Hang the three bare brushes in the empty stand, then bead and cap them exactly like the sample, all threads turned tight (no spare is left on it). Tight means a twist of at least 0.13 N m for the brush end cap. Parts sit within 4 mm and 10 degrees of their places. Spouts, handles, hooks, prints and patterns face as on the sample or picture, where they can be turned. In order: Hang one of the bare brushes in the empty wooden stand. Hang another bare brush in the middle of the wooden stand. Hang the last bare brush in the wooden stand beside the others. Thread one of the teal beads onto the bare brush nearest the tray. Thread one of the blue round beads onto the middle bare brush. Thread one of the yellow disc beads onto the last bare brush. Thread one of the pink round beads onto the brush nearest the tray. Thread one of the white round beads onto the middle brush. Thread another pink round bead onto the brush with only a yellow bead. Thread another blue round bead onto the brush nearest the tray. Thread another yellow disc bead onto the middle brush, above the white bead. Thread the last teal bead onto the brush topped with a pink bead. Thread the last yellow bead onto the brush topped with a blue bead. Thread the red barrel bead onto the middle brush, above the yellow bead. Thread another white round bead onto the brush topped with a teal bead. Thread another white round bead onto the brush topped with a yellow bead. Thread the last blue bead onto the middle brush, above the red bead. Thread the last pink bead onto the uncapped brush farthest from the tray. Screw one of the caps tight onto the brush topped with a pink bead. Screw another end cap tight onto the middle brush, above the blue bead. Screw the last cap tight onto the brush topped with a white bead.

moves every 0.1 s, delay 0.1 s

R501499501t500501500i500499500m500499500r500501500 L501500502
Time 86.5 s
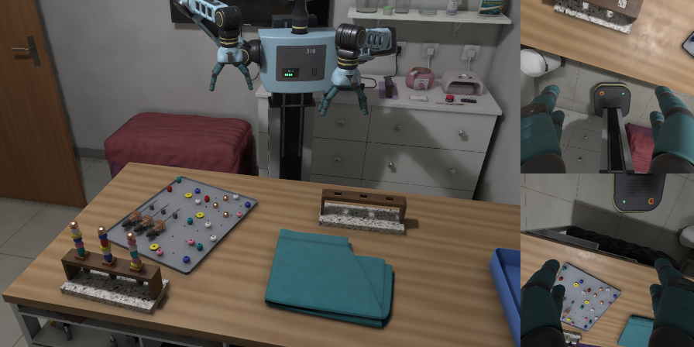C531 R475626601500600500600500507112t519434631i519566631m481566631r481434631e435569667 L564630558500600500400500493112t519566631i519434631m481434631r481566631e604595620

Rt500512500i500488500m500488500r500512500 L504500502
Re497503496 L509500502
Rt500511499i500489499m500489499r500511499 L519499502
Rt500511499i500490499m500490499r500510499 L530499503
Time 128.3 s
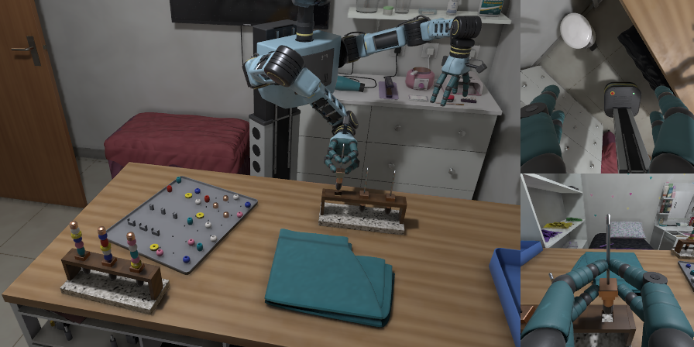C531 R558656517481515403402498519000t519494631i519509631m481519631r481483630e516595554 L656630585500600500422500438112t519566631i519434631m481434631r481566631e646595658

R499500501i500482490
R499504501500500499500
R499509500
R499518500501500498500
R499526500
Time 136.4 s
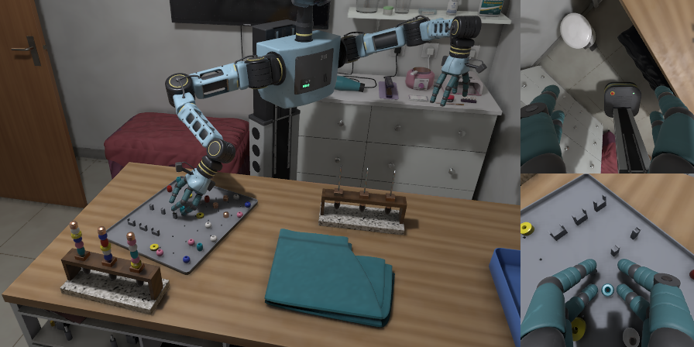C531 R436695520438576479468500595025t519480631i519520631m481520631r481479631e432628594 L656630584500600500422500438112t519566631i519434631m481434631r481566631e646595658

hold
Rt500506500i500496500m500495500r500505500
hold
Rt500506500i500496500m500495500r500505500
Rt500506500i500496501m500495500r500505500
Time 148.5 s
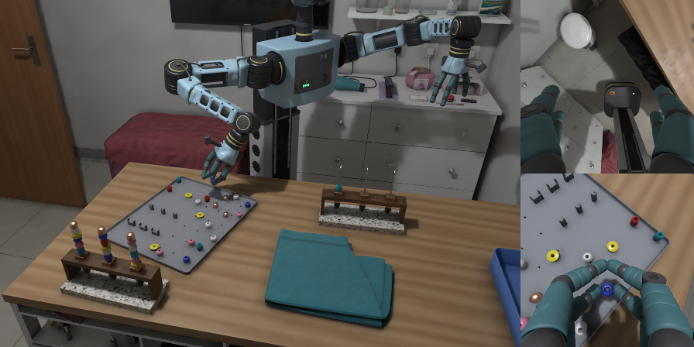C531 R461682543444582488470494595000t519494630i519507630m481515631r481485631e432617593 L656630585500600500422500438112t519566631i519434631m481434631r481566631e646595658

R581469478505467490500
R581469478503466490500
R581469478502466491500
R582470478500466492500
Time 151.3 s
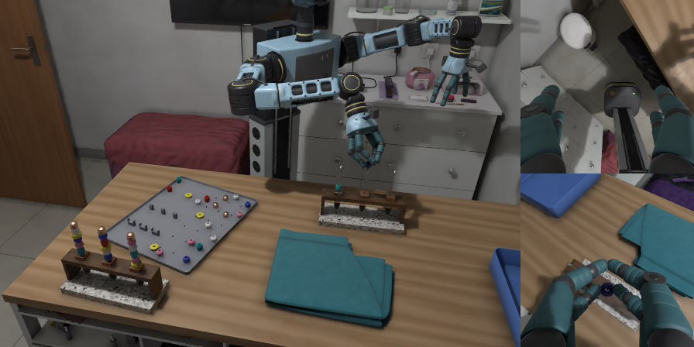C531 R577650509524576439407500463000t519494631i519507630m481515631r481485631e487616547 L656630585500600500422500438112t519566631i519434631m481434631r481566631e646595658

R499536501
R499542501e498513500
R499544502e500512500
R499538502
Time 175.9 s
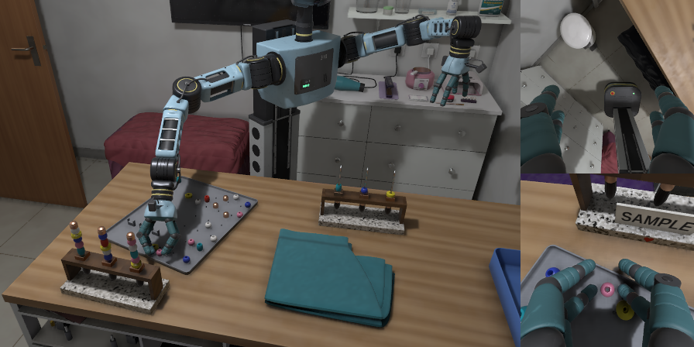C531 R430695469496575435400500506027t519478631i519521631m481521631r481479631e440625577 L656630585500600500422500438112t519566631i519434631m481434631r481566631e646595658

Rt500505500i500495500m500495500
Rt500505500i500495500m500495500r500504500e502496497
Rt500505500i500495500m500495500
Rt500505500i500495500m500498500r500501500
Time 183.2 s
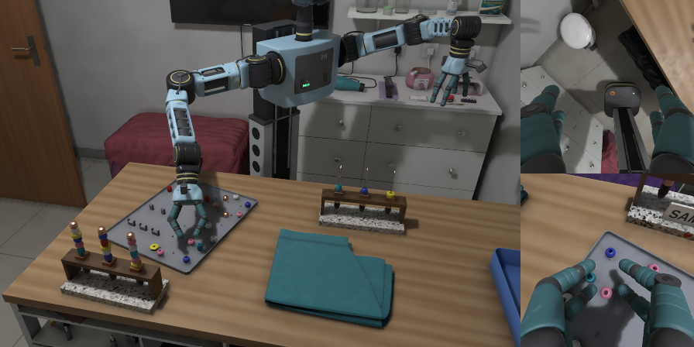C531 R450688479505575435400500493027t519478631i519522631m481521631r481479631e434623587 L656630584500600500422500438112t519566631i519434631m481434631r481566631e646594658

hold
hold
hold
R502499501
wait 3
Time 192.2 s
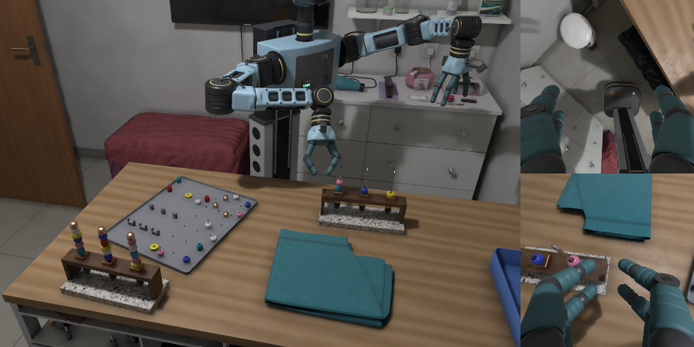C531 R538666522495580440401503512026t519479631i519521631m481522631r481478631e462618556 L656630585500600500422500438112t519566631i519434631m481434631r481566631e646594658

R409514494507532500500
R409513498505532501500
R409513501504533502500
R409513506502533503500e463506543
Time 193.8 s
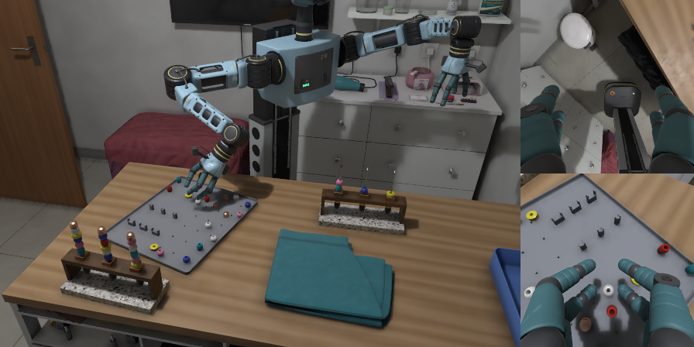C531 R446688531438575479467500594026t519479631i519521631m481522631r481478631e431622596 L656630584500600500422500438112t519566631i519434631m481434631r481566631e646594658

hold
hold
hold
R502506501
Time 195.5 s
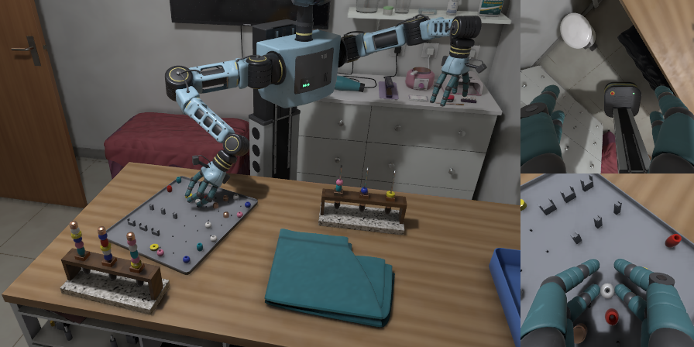C531 R446695531438575479467500595015t519484631i519515631m481517631r481483631e432621593 L656630584500600500422500438112t519566631i519434631m481434631r481566631e646594658

R501498501t500505500i500494500m500495500r500505500
R501493501t500505500i500494500m500501500r500499500
R502485501t500505500i500494500
R510476500501496498500t500505500i500495500
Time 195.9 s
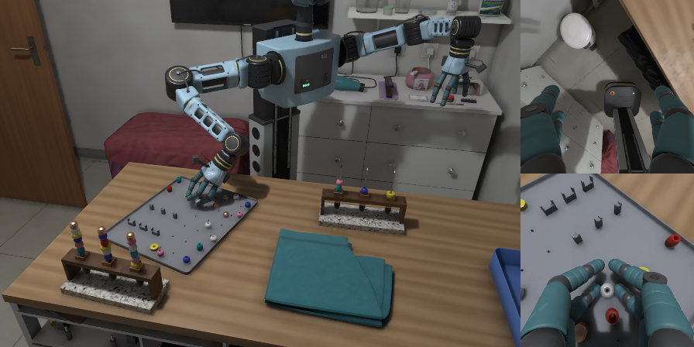C531 R447693531438575479467500595000t519491631i519508631m481517632r481483632e432621593 L656630584500600500422500438112t519566631i519434631m481434631r481566631e646594658

R523469497503492497500t500501499i500498499m500497499r500503499e499502502
R542467494506485495500t500504498i500493497m500490498r500509498e503505492
R558467491507479494500t500508496i500487494m500485495r500515495
R570467489508475493500t500507497i500489494r500513495
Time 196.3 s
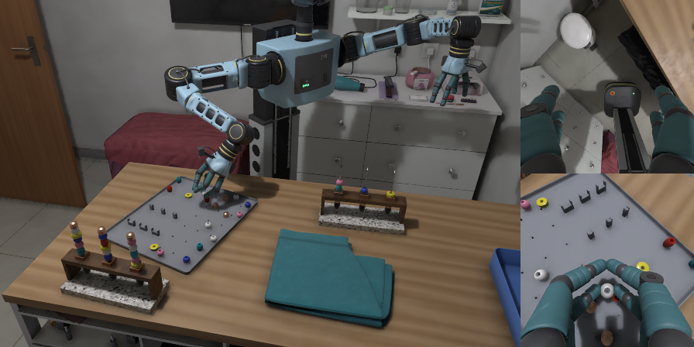C531 R457684529444579475455497589000t519493631i519505631m481515631r481485631e432622592 L656630585500600500422500438112t519566631i519434631m481434631r481566631e646595658

R575467488507473492500t500503499i500496498m500494498r500506498
R578467488506472492500t500502499r500506498
R579467488505471493500
R580467489504471494500t500502499i500496498
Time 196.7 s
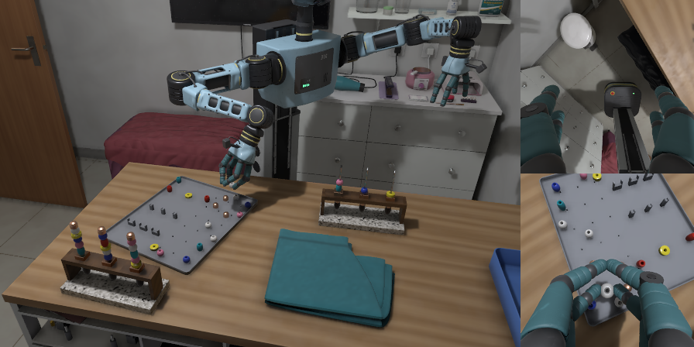C531 R481674525459585466431496572000t519493631i519505631m481515631r481485631e437622581 L656630584500600500422500438112t519566631i519434631m481434631r481566631e646595658

R580467489503471494500t500502499
R580468488502471494500
R580468488500470495500
R581467488498470495500
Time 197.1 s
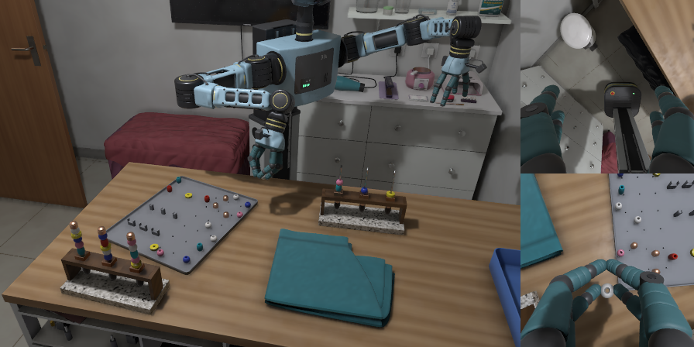C531 R506664521476588459412498548000t519493631i519505631m481515631r481485631e447619568 L656630584500600500422500438112t519566631i519434631m481434631r481566631e646594658

R581467488497470496500t500502499
R581467488496470496500i500497498e545485467
R581468488494471497500e547482470
R581468488493471498500
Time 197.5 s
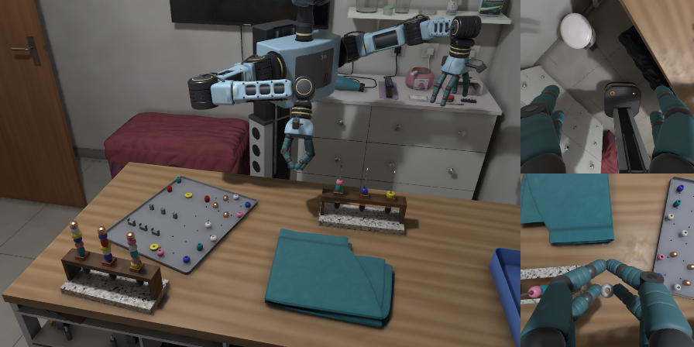C531 R532654516493587451402502518000t519493630i519506630m481515631r481485631e460615557 L656630584500600500422500438112t519566631i519434631m481434631r481566631e646594658

R580469488491471498500
R581473488490471499500
R580479488489471499500
R574489489489473500500
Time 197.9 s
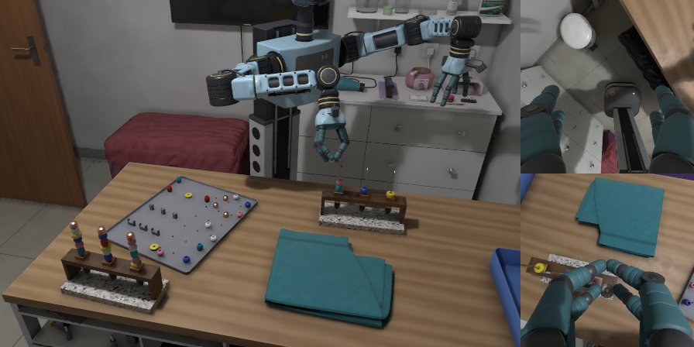C531 R557645512510582444401503487000t519493630i519506630m481515631r481485631e476610550 L656630585500600500422500438112t519566631i519434631m481434631r481566631e646594658

R565498491489477500500
R549504493491482500500
R534506495493487499500
R520505497
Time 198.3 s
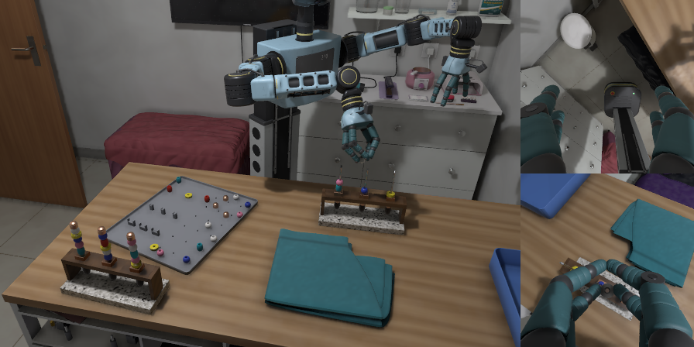C531 R575645509522577440406500466000t519493630i519506630m481515631r481485631e486610548 L656630585500600500422500438112t519566631i519434631m481434631r481566631e646594658

hold
hold
hold
hold
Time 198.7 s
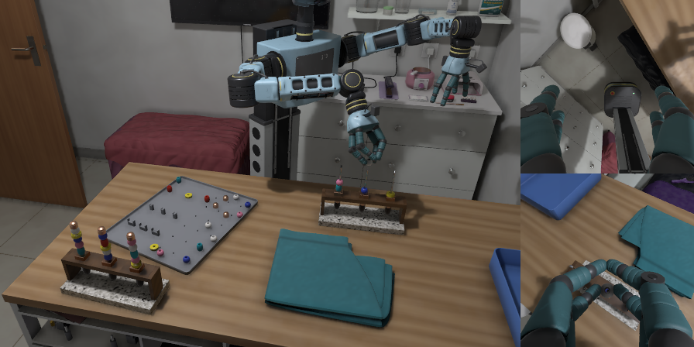C531 R577646509525575439407500463000t519493630i519506630m481515631r481485631e487610548 L656630585500600500422500438112t519566631i519434631m481434631r481566631e646594658

hold
R499504501
R498508501
R498512501
R499515501
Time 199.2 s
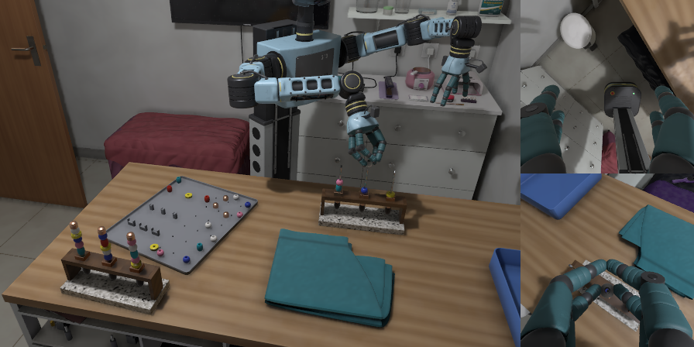C531 R577648509525575439407500463000t519493630i519506630m481515631r481485631e487611548 L656630585500600500422500438112t519566631i519434631m481434631r481566631e646594658

R499521501
R499529502e502508499
R499535502e502509499
R500537502
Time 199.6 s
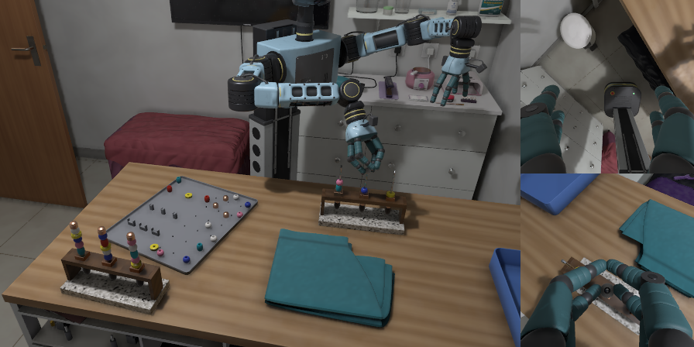C531 R577655509524575439407500463000t519493630i519506630m481515631r481485631e487613548 L656630585500600500422500438112t519566631i519434631m481434631r481566631e646594658

R500532501
R499525501
R499515501
hold
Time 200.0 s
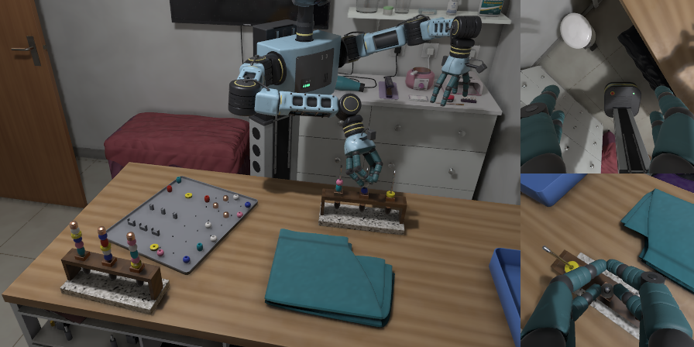C531 R577665509525575439407500463000t519493630i519506630m481515631r481485631e487616547 L656630585500600500422500438112t519566631i519434631m481434631r481566631e646595658

hold
hold
hold
Rt500500499i500498499m500495498r500505498
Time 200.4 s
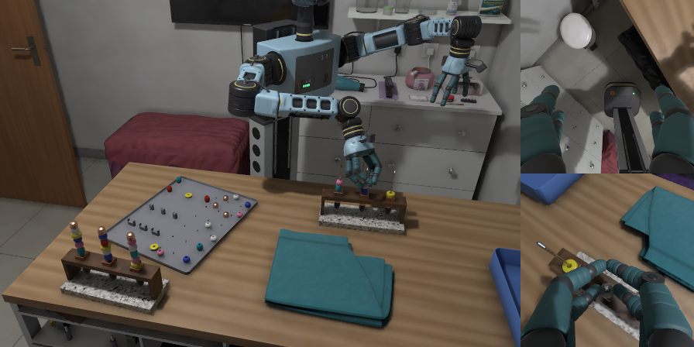C531 R577666509525575439407500463000t519493630i519506630m481515631r481485631e487617547 L656630585500600500422500438112t519566631i519434631m481434631r481566631e646594658

Rt500494500i500506500m500499499r500501499
Rt500487501i500514501m500505500r500496500
Rt500486501i500516501m500506500r500494500
Rt500491501m500506500r500494500
R500499502500499500500i500506500r500496500
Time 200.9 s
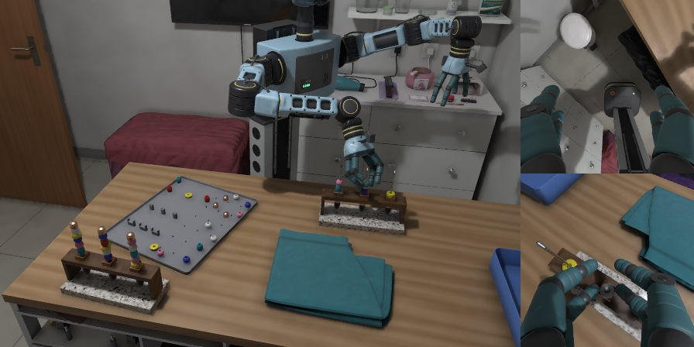C531 R577666509525575439407500463025t519479631i519520631m481520631r481480631e487617547 L656630585500600500422500438112t519566631i519434631m481434631r481566631e646595658

R497498508m500501500r500499500
R494495517i500500499
R488488529500501500500t500501500i500499500
R485477537
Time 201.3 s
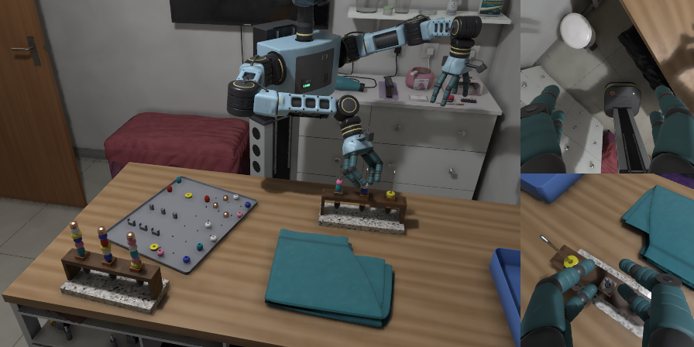C531 R576665511525575439407500462028t519478631i519522631m481521631r481478631e486617547 L656630584500600500422500438112t519566631i519434631m481434631r481566631e646595658

R488459532500502500500
R489443519500503501500
R479439503500505501500
R463446491501505501500
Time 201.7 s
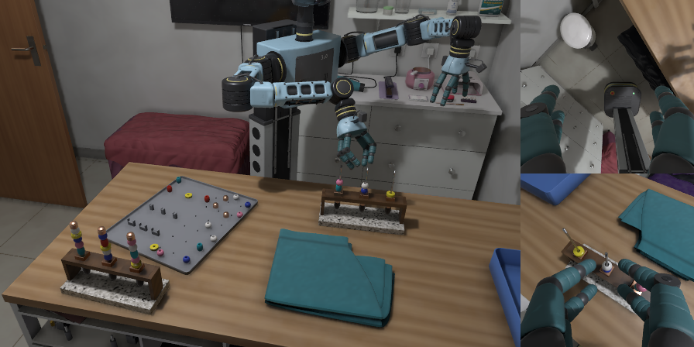C531 R571651520523575438406500465026t519479631i519521631m481521631r481479631e482612549 L656630585500600500422500438112t519566631i519434631m481434631r481566631e646595658

R442463481501505501500
R426479475501505500500
R416491471500506500500
R412497470500506500500
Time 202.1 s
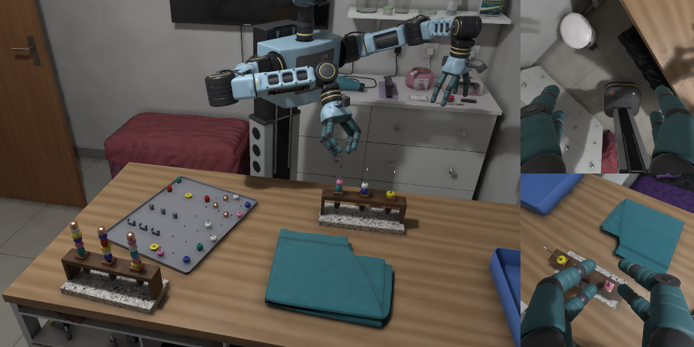C531 R551642513520576438405501470026t519479631i519521631m481521631r481479631e465613555 L656630585500600500422500438112t519566631i519434631m481434631r481566631e646595658

R411499470500506501500
R412499470500505501500
R412499470500505501500
R412499470500505501500e462516542 Le499499498
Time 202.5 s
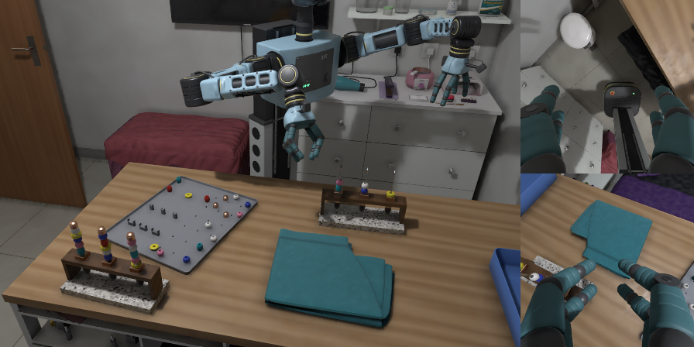C531 R524641502517576437403500475026t519479631i519521631m481521631r481479631e447618568 L656630585500600500422500438112t519566631i519434631m481434631r481566631e646595658

R412499471500506501500
R412499471500506500500
R412500471499506500500
R412499470499505500500
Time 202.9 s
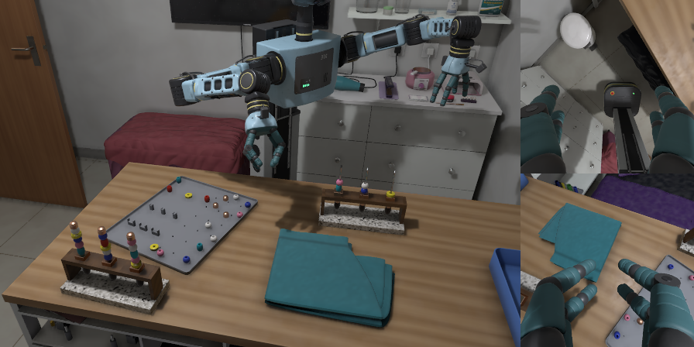C531 R500641494513576437402501480026t519479631i519521631m481521631r481479631e440621577 L656630584500600500422500438112t519566631i519434631m481434631r481566631e646594658

R412499470499505501500e491509518
R412498470499505501500 Le500504498
R412499470499506501500
R412499471499506501500
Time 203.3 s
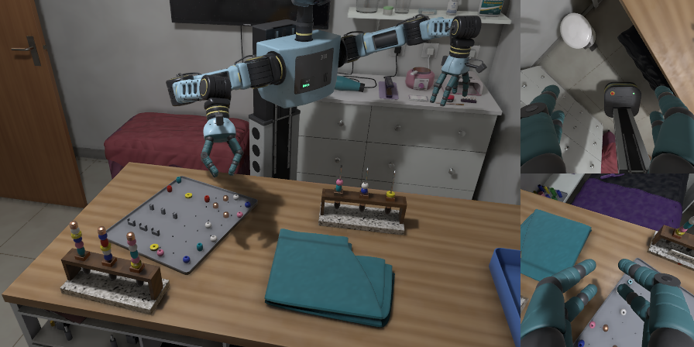C531 R472641484510576436401500485026t519479631i519521631m481521631r481479631e436624584 L656630585500600500422500438112t519566631i519434631m481434631r481566631e646594658

R412499471499506501500
R414501471499505500500
R423513474499505500500
R436529478
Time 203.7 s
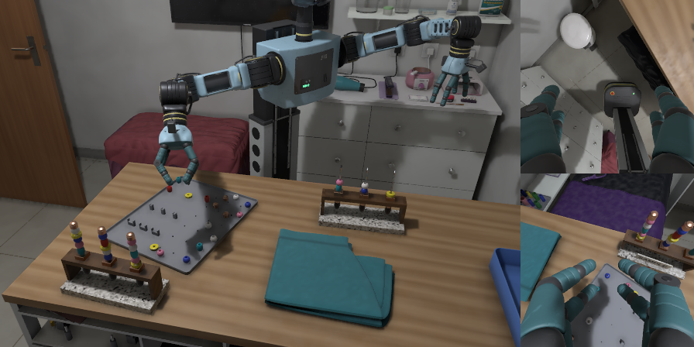C531 R442643473507576435400501490026t519479631i519521631m481521631r481479631e437623582 L656630584500600500422500438112t519566631i519434631m481434631r481566631e646595658

R458548486499503501500
R477561493e501505499
R491569498e500510502
R497573501
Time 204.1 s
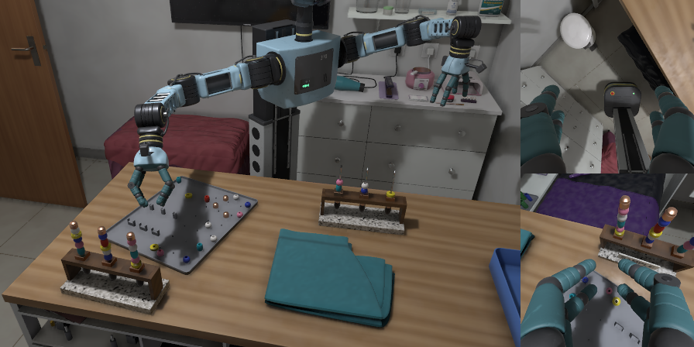C531 R431660469505576435400500493026t519479631i519521631m481521631r481479631e438624581 L656630584500600500422500438112t519566631i519434631m481434631r481566631e646595658

R501574501
R502571502
R501558502
R501542502
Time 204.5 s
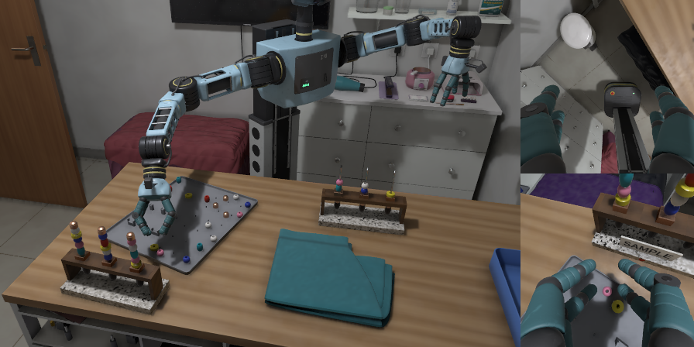C531 R431680469505575435400500493026t519479631i519521631m481521631r481479631e438625580 L656630584500600500422500438112t519566631i519434631m481434631r481566631e646595658

R500524502
hold
hold
hold
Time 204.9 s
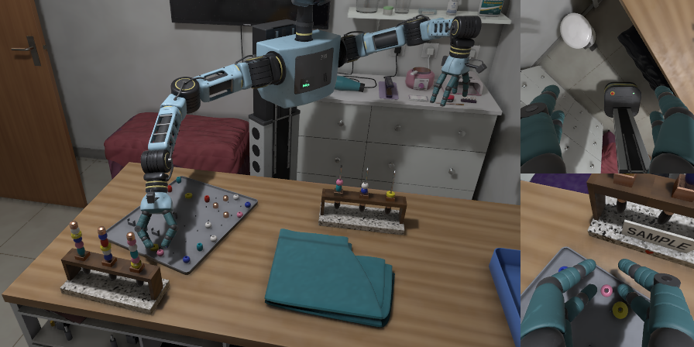C531 R430688469505575435400500493026t519479631i519521631m481521631r481479631e439626578 L656630584500600500422500438112t519566631i519434631m481434631r481566631e646595658

hold
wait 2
R502499502
hold
R502499502
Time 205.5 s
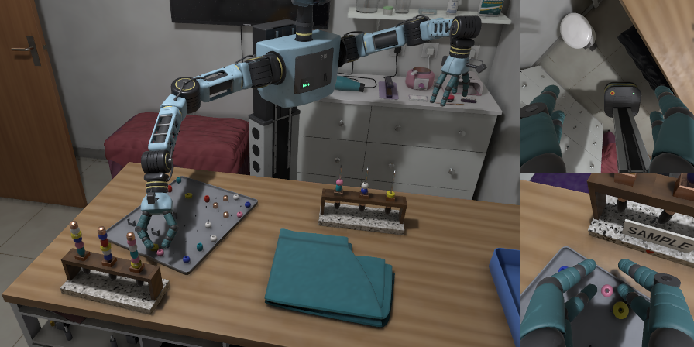C531 R431688469505576435400500493026t519479631i519521631m481521631r481479631e439626578 L656630584500600500422500438112t519566631i519434631m481434631r481566631e646595658

hold
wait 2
R500505502
R500511502
R500516502
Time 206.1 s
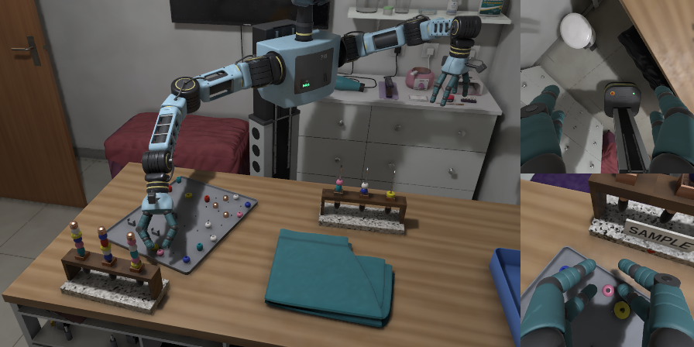C531 R431689469505576435400500493026t519479631i519521631m481521631r481479631e439626578 L656630584500600500422500438112t519566631i519434631m481434631r481566631e646595658

R500517502
R500512501
hold
hold
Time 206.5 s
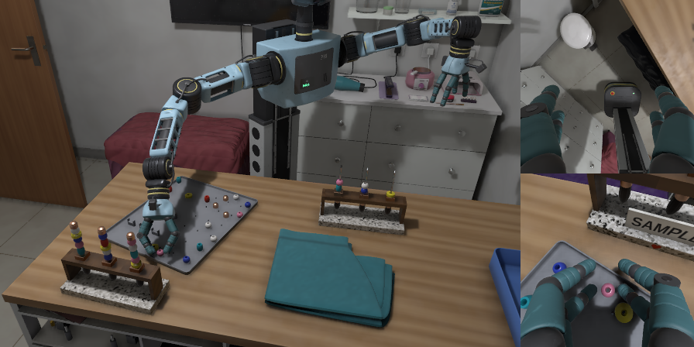C531 R431694469505575435400500493026t519479631i519521631m481521631r481479631e441626576 L656630584500600500422500438112t519566631i519434631m481434631r481566631e646595658

hold
hold
hold
Rt500506500i500495500m500494500r500505500
R501499502e501496498
